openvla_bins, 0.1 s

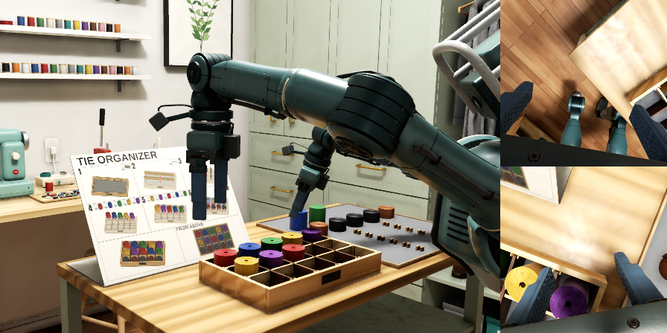R 121 112 1427, -34 91 23, 27 -14 95, 68. L -64 60 895, -2 99 16, 21 -15 97, 110. Base. Camera 443, 2 -99 -16

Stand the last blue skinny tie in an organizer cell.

130 125 146 128 133 128 158 128 128 128 128 128 128 255 128 128 128
